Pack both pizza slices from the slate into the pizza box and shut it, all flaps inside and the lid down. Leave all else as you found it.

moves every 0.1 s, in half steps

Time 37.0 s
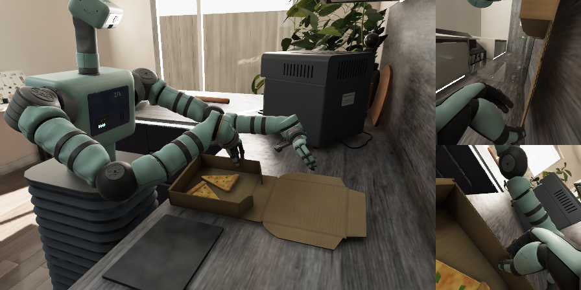C520 R518594472523597511537481591000t513535605i517545605m504545606e445574404 L574594464542568439532551580036t513485604i518437605m504436605e497571532

L490522490497502494500
L486522478
L482516467500500498500
L479510465
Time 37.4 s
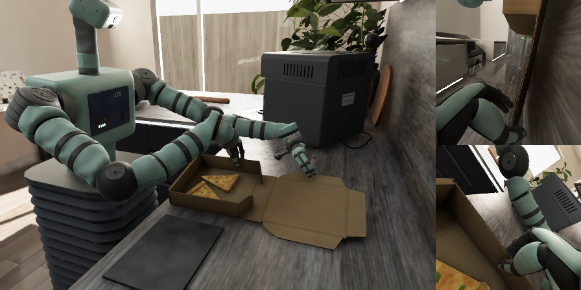C520 R518594472523597511537481591000t513535605i517545605m504545606e445574404 L572600459543566438534552578036t513485604i518437605m504436605e496570528

L480506471502500498500
L485500483511500496500
L491496494521498492500
L492492499526498487500
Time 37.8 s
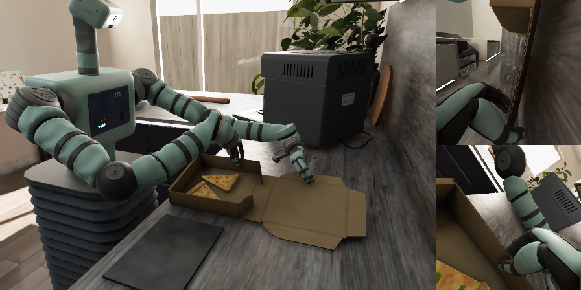C520 R518594472523597511537481591000t513535605i517545605m504545606e445574404 L570601454546569444536543583036t513485604i518437605m504436605e495573527

L494486499530498484500
L493486497532498486500t500499500
L493488495532500486500
L493490495530500488500i500501500
